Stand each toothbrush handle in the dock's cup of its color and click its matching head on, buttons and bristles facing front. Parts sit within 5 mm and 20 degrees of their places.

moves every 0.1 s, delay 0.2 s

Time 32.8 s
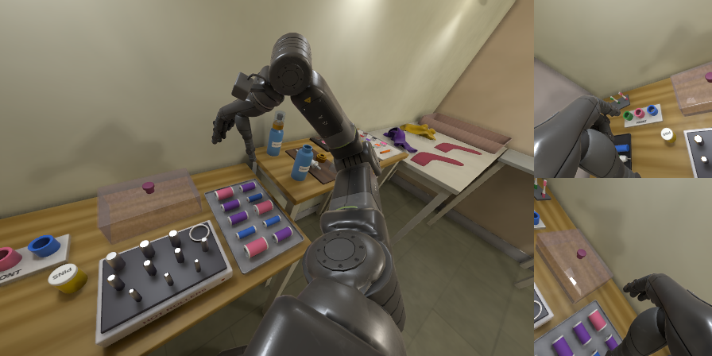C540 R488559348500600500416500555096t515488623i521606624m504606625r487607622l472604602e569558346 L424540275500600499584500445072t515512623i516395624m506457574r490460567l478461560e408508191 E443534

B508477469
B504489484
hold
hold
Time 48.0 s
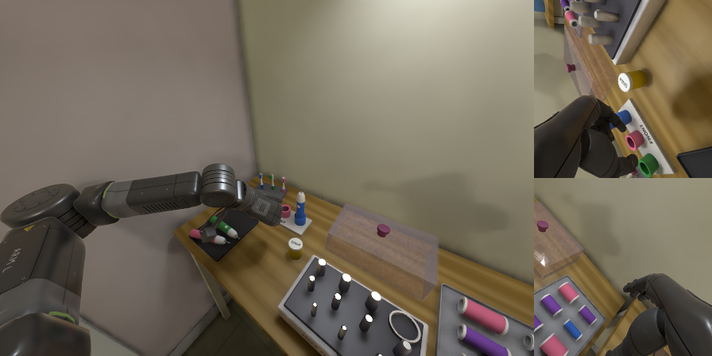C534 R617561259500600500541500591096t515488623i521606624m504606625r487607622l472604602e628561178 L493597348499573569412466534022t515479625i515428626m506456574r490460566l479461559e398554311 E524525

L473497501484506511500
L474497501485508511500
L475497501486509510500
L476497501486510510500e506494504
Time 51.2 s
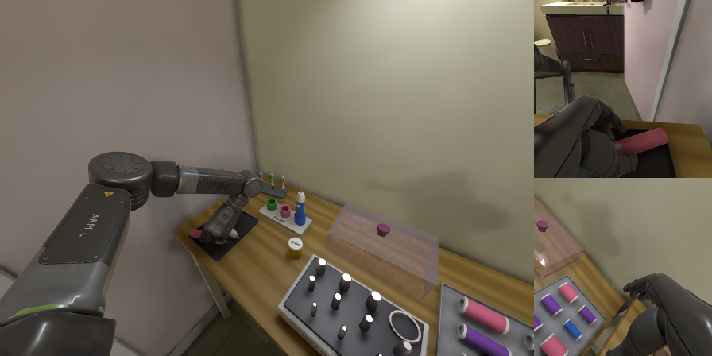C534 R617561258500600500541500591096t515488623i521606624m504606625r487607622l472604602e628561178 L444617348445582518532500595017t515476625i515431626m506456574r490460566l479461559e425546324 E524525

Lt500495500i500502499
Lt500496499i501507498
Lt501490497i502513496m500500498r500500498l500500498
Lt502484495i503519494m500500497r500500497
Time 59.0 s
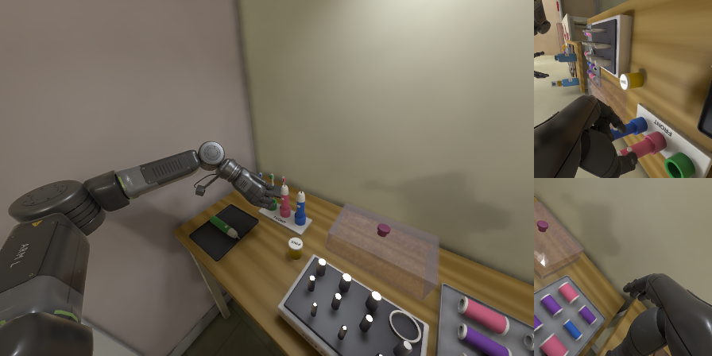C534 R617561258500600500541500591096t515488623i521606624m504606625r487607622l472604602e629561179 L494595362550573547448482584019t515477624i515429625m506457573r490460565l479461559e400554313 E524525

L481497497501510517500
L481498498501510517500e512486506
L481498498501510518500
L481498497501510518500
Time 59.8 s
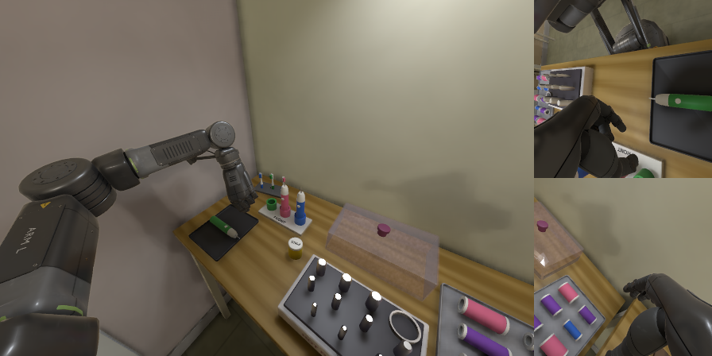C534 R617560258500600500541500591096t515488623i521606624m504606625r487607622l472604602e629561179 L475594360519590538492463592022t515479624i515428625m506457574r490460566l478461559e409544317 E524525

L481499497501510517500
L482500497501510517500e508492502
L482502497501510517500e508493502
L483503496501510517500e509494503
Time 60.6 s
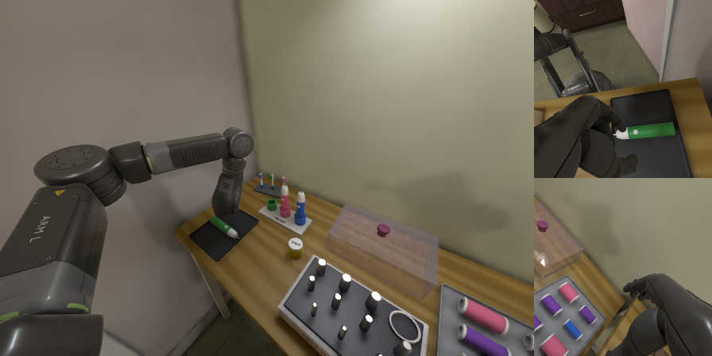C534 R617561259500600500541500591096t515488623i521606624m504606625r487607622l472604602e628561178 L460597358485590541537467587022t515479624i515428625m506457574r490460566l478461559e416539320 E524525

L490519497502510517500
L493524498501510517500
L496528498501509516500
L498522499501506511500
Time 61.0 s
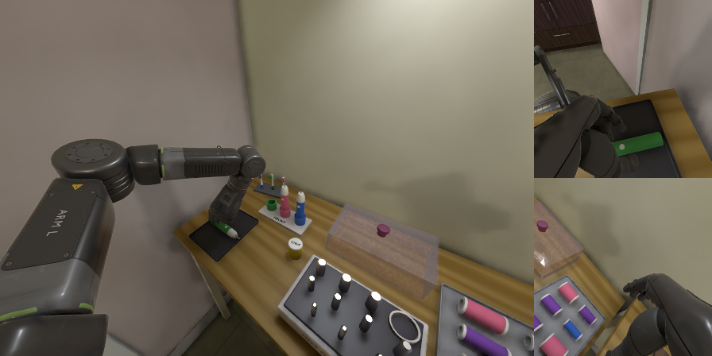C534 R617561259500600500541500591096t515488623i521606624m504606625r487607622l472604602e628561178 L456604358471585545554476580022t515479624i515428625m506457574r490460566l478461559e421538321 E524525

L499510499
hold
L499499499500500500500
hold
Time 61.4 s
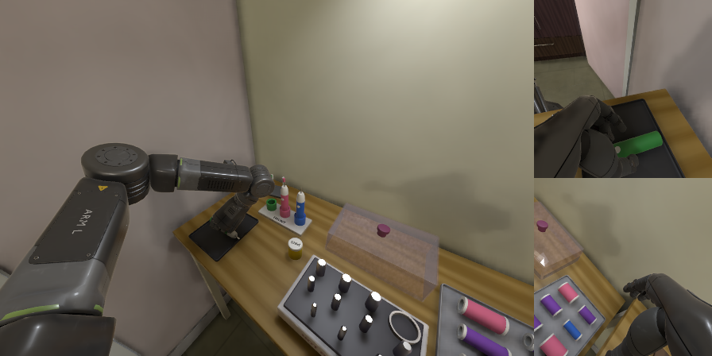C534 R617561258500600500541500591096t515488623i521606624m504606625r487607622l472604602e628561178 L455611358464580548563483576022t515479624i515428625m506457574r490460566l478461559e427541324 E524525

L499507499
L500516499t500499500
L500522499t500495500i500504500
L499520500
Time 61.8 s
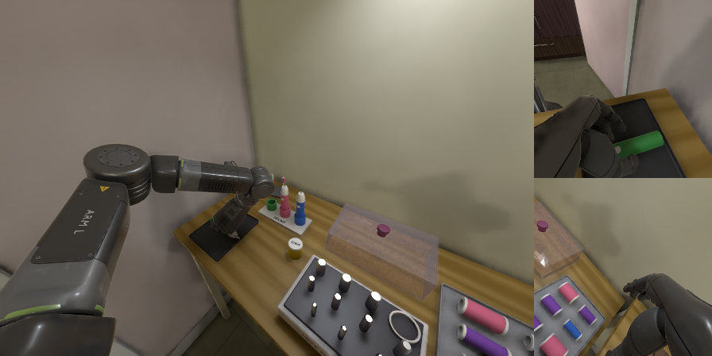C534 R617561259500600500541500591096t515488623i521606624m504606625r487607622l472604602e628561178 L455613358463580548563483576022t515479624i515428625m506457574r490460566l478461559e427542324 E524525

L499513499500500499500t500496500e502504501
L499505499t500496500i500504500
hold
Lt500496500i500504500
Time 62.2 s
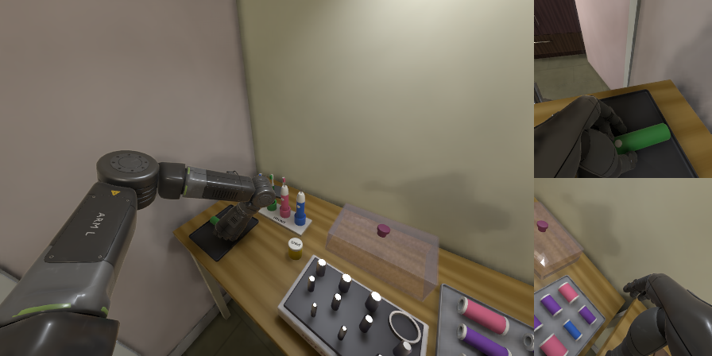C534 R617561259500600500541500591096t515488623i521606624m504606625r487607622l472604602e628561178 L455620358464580548562483576015t515474624i516431625m506457574r490460566l478461559e428546325 E524525

Lt500499500i500504500
Lt500497499i500504499
Lt501491497i501509497m500500497r500500498l501500498
Lt501485496i502514496r500500497
Lt500489497i501509497m500500497l501500497
Lt500494499i500505499m500500497r500500497
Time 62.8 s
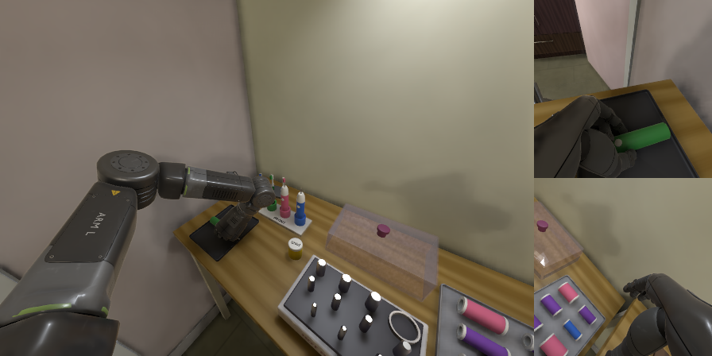C534 R617561259500600500541500591096t515488623i521606624m504606625r487607622l472604602e628561178 L455620358464580548562483576011t515471624i516435625m506456573r490460565l479461558e429546325 E524525

Lm500500497r500500497l500500498
L499489500500499499500m500500497l500500498
L499475500500498497500m500500497r500500497l500500498
L499465500501495493500t501493498i501508498m500500497l500499498
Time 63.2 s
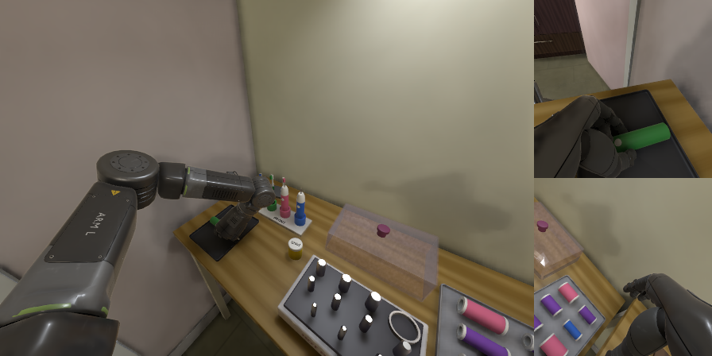C534 R617561259500600500541500591096t515488623i521606624m504606625r487607622l472604602e628561178 L455620358464580548562483576011t515471624i515434625m506456569r490460561l479460555e429546325 E524525

L498464499501491488500m500500497r500499498l500499498
L499467500501489485500t501491498i502510498m500500497r500499498l500499498e477486489
L500471501502489484500t501489497i502511497m500499498l500499498
L504476502502489484500t501487497i502513497r500499498
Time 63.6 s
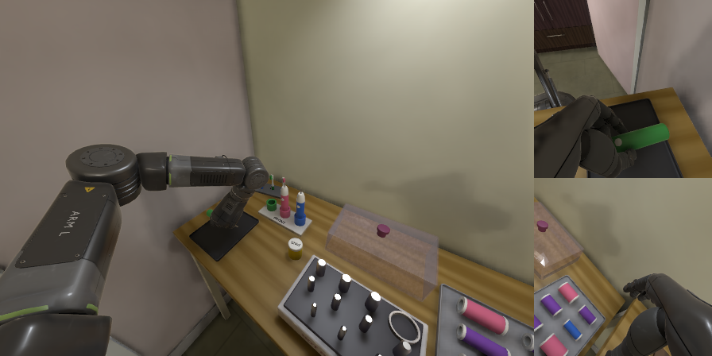C534 R617561259500600500541500591096t515488623i521606624m504606625r487607622l472604602e628561178 L455607358470584546552474581011t515471624i515434625m506456565r490460559l479459553e422541323 E524525

L506480502502489484500t501485496i502514496m500499499l500499499
L508483503502489484500t501484495i502516495r499499499
L509486503501488484500r499498499
L511489503501489485500
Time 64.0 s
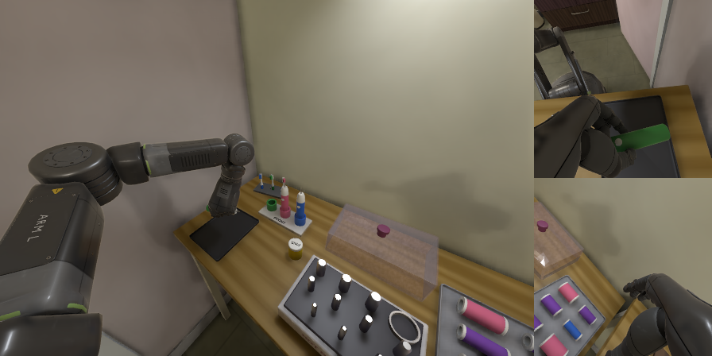C534 R617561259500600500541500591096t515488623i521606624m504606625r487607622l472604602e628561178 L458598359483588544532462587010t515470624i516435625m506455563r490459557l478458551e415538319 E524525

L511491504502489485500
L512492504502489484500
L512493504502489484500
L513493503502489484500e490502494
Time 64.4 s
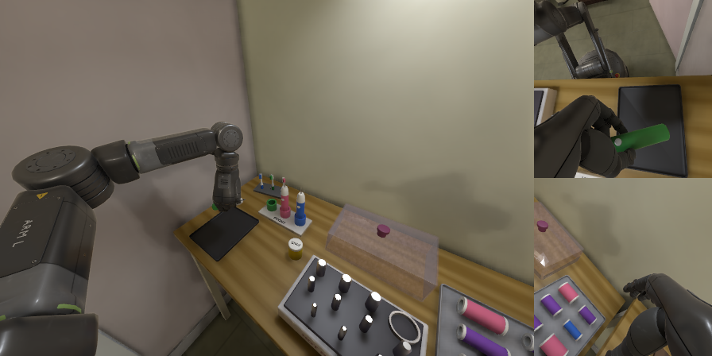C534 R617561259500600500541500591096t515488623i521606624m504606625r487607622l472604602e628561178 L463594361496589544507456589010t515470624i515435625m506455563r490457556l478458551e411539317 E524525

L513493503502489484500e489502494
L513493504502489484500e490504495
L513493504502489484500e489506495
L513494503502489484500e489506494
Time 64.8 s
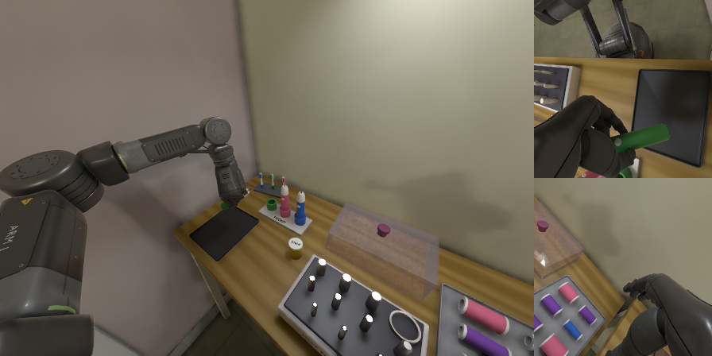C534 R617561259500600500541500591096t515488623i521606624m504606625r487607622l472604602e628561179 L470590363510587547480455587010t515470624i515435625m506455563r490457556l478458551e405540314 E524525

L513494503502490484500
L513494504502490484500
L513494504501489484500
L513494504502489484500
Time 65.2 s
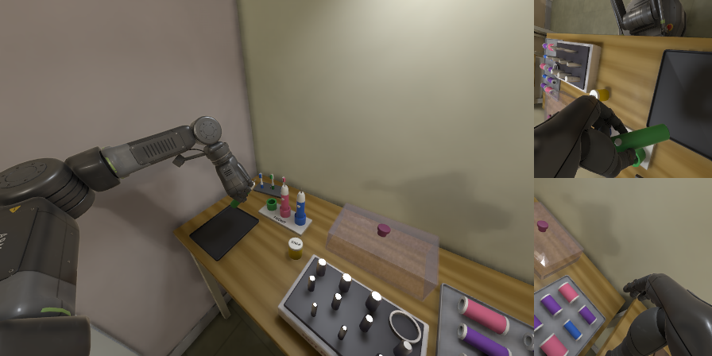C534 R617561259500600500541500591096t515488623i521606624m504606625r487607622l472604602e629561179 L475588364520583551460459582010t515470624i515435625m506455563r490457556l478458551e402542312 E524525

L513495504502489484500
L514495505502489484500
L515496507502489484500
L516498510502489484500
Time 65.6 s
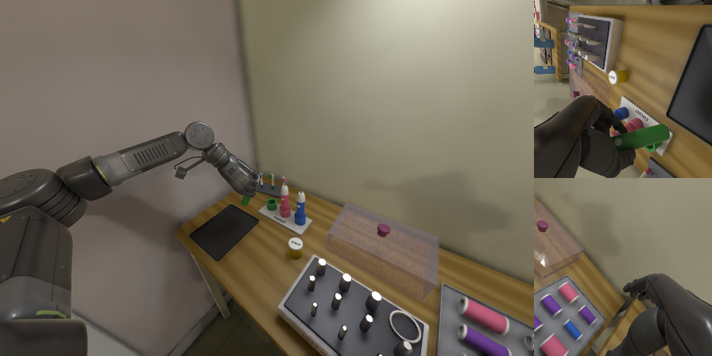C534 R617561259500600500541500591096t515488623i521606624m504606625r487607622l472604602e629561179 L482586367530577557439469573010t515470624i515435625m506455563r490457556l478458551e397545310 E524525

L516499512502489484500
L517502515502489484500
L518504519502489484500e504507504
L518508520502490485500e504507504
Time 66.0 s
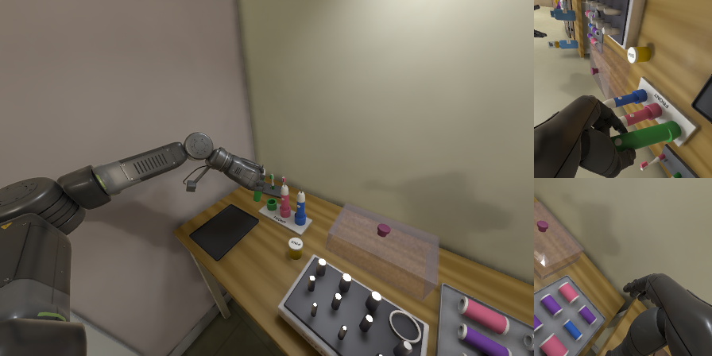C534 R617561259500600500541500591096t515488623i521606624m504606625r487607622l472604602e629561179 L490586373537566565421486559010t515470624i515435625m506455563r490457556l478458551e395550309 E524525

L515511517502491487500
L509511510501494491500
L503503504
hold
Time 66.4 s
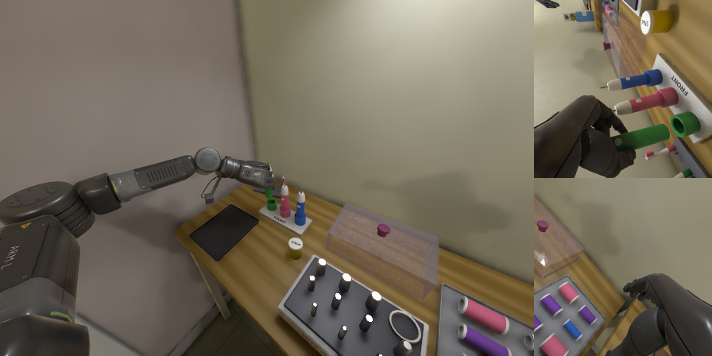C534 R617561259500600500541500591096t515488623i521606624m504606625r487607622l472604602e628561178 L496589380539559571413499549010t515470624i515435625m506455563r490457556l478458551e397552311 E524525

hold
L500509499498500500500
L501518501496500500500
L501520501
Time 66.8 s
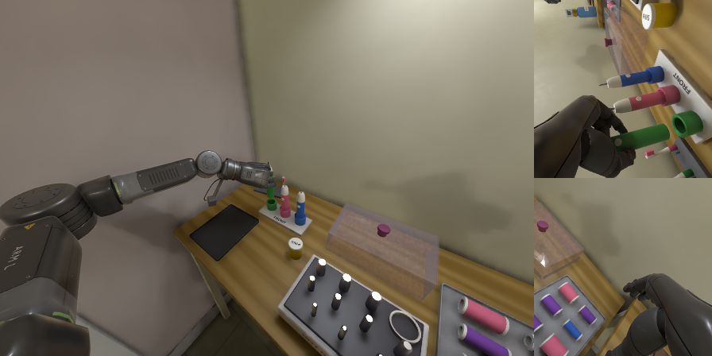C534 R617561259500600500541500591096t515488623i521606624m504606625r487607622l472604602e629561179 L496590380540558571412500548010t515470624i515435625m506455563r490457556l478458551e398554311 E524525

L500514499
L499514499
L499515499
L499516499
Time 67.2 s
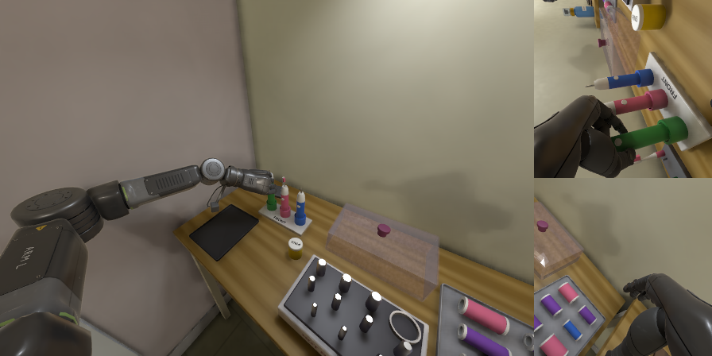C534 R617561259500600500541500591096t515488623i521606624m504606625r487607622l472604602e629561178 L497598380540560569412502548010t515470624i515435625m506455563r490457556l478458551e399557312 E524525

L499512499
L499506499
hold
L500499499
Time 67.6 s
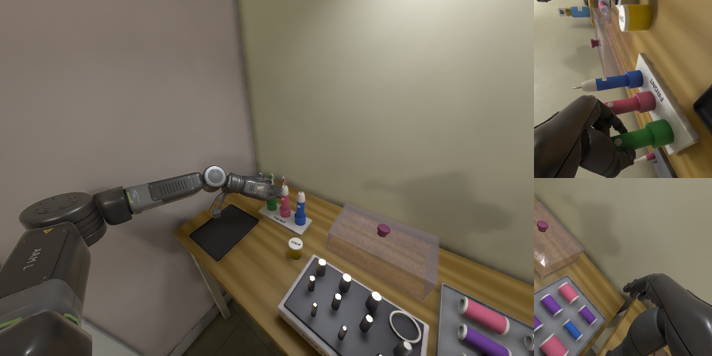C534 R617561259500600500541500591096t515488623i521606624m504606625r487607622l472604602e629561178 L497604380540560569412502548010t515470624i515435625m506455563r490457556l478458551e399560312 E524525

hold
Lt501489497i502513496
Lt500496499i500504499
Lt500501500i500499500
Lt500501500i500498500
Lt500502500i500498500
Lt500502500i500498500
hold
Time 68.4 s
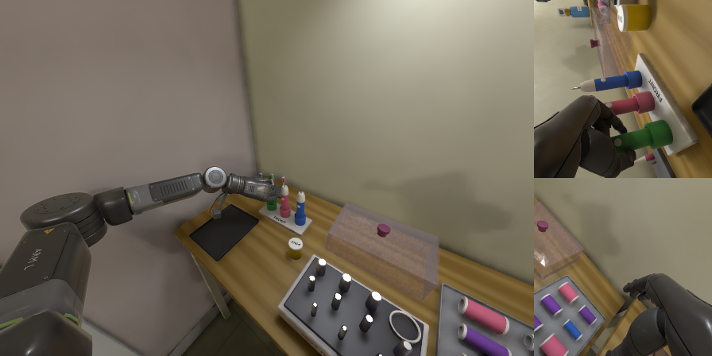C534 R617561259500600500541500591096t515488623i521606624m504606625r487607622l472604602e629561179 L497604380540560569412502548013t515472624i515433625m506455563r490457556l478458551e399560312 E524525

L498496497t500502500m500501502r500501502l500501501
L492484487498499499500m500501506r500502504l501502503e488489491
L486471477496498497500m500502507r500501503l501502506e479484483
L486461476492495494500t501501500m500501507r500501506l500500504
L490458482488493493500m500500502l500501502
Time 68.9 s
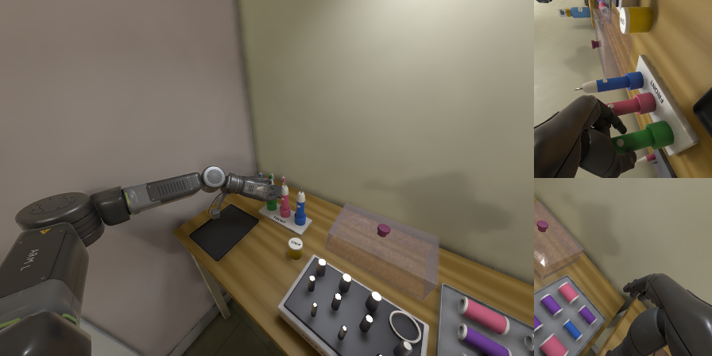C534 R617561258500600500541500591096t515488623i521606624m504606625r487607622l472604602e628561178 L495602378539561569412503548016t514474624i515431625m506456565r490458558l478459552e397558310 E524525

L495461492486491493500m500500502r500501505l500500502
L499465498486489494500t500498500i500503500m500499503r500500503l501501503
L502470503486488494500i500504499r500500502
L504474505486487495500t500492499i501509498m500499500r500500499l501500500
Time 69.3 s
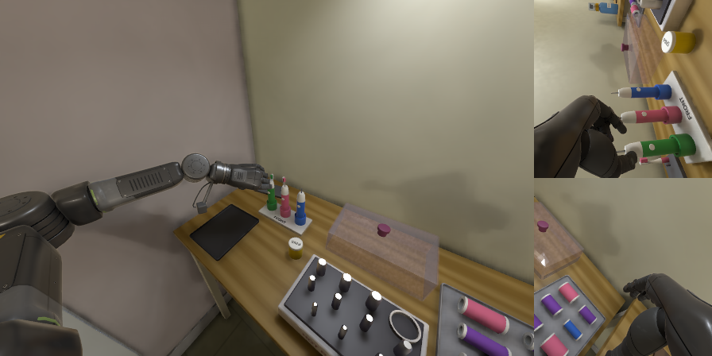C534 R617560259500600500541500591096t515488623i521606624m504606625r487607622l472604602e629561179 L491584371538568562408519535016t515475624i515431625m507457571r490460564l478460557e390552305 E524525

L505479508487486496500t500501500i500501500m500500501r500500501l500500501e508481506
L507483511488485497500t501495499i501506499m499500500r500500499l501500500
L509487513489484498500t500503501i500496501m500500502r500500501l500500501
L510491514490484498500t500496499i500503499m499500500r500500499
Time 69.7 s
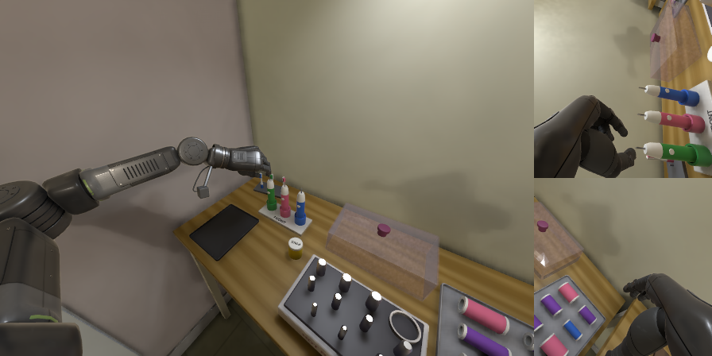C534 R617561259500600500541500591096t515488623i521606624m504606625r487607622l472604602e629561178 L493575374532577555405530513010t515471624i516436625m507457573r490460565l479461559e394545307 E524525

L510493516491483498500t499503501i499496501m500500501r500500501
L511495518491483498500
L511496518491482498500t500503501
L511497518491482498500e526477509
